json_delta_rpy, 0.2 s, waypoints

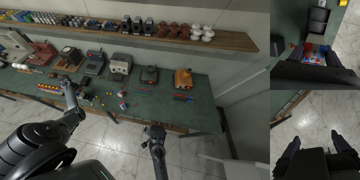R 321 -24 1067, 0 0 -100, 0 -100 0, 94. L 217 763 983, 1 0 -100, -90 -43 -1, 60. Base. Camera 213 40 1794, 40 31 -86, 60 -80 0

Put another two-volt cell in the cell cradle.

{"right": {"position": {"x": 0.1, "y": 0.4, "z": -0.1}}, "left": {"position": {"x": 0.0, "y": 0.0, "z": -14.0}, "rotation": {"roll": 0.0, "pitch": 0.1, "yaw": 0.0}, "grip": 0.53}, "base": {"forward": -0.1, "left": 0.0, "turn_left": 0.0}}
